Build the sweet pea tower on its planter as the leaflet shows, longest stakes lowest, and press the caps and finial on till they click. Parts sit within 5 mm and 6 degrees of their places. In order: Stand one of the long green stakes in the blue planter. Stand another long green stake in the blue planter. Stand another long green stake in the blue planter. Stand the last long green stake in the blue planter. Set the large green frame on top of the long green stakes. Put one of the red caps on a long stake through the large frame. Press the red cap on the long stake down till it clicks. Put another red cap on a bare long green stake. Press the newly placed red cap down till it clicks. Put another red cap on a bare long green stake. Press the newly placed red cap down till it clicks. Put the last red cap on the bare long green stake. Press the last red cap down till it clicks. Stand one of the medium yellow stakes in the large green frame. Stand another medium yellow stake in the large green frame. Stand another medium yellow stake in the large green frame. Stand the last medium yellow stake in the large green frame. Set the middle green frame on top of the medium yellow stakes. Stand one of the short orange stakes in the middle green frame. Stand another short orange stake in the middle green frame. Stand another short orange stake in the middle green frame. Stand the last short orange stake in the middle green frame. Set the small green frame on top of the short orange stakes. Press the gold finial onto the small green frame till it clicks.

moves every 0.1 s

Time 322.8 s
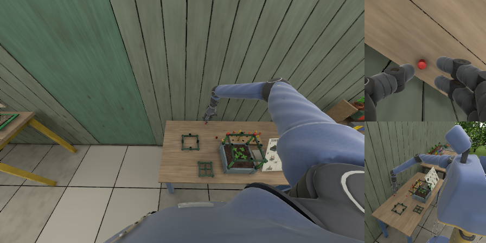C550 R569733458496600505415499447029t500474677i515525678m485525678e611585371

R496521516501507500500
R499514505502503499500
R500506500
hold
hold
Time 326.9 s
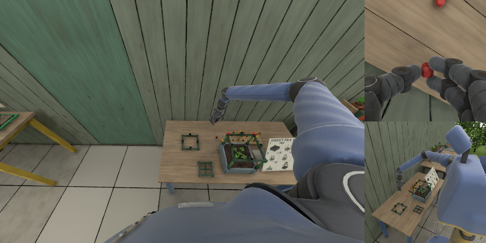C550 R581723441497600509412502453007t500483676i515514678m485513678e639575358

R521465462e538481473
R521465462e536482472
R521466462e534482471
R522465462e534482468
R521465462e532484467
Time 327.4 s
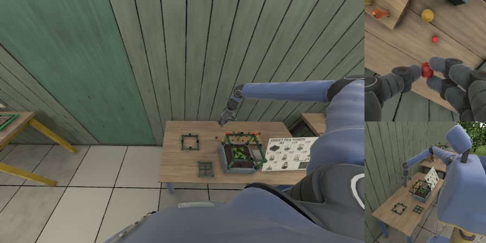C550 R594703418497600509412501453007t500484676i515514678m485513678e661564340

R521466461e530486466
R522466461e530486463
R522468461e528487462
R523471459
R524474457
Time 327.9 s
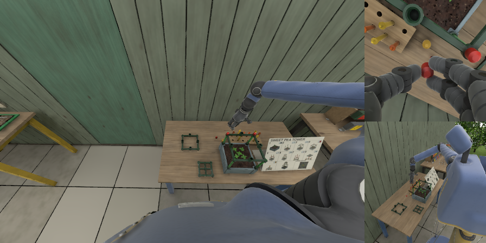C550 R606685397497600509412501453007t500484676i515514678m485513678e677556318

R525479455
R526484454
R527489453
R526492453
R526497452
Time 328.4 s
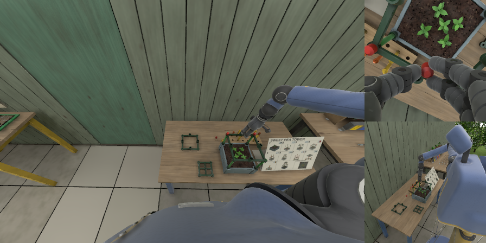C550 R621677372497600508412501453007t500484676i515514678m485513678e690553290

R526501453e514496446
R526503453e512498445
R527505452e510498443
R526505453
R524505456
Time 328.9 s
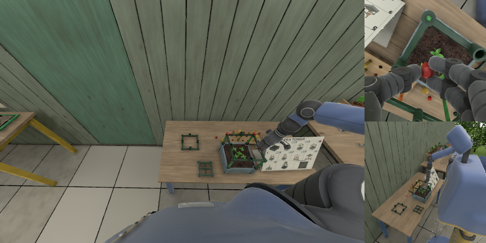C550 R635680347497600508412501453007t500484676i515514678m485513678e696550260

R520505463
R514505473e501496469
R508508484e500499484
R504511492e501501495
R501507497
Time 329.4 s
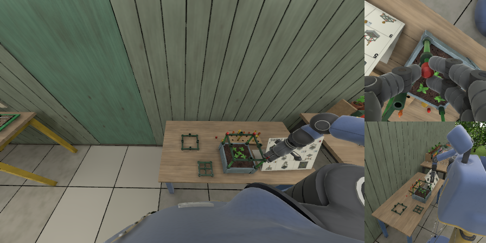C550 R643684335497600508412501453007t500484676i515514678m485513678e697548247

hold
hold
hold
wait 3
R499498500
hold
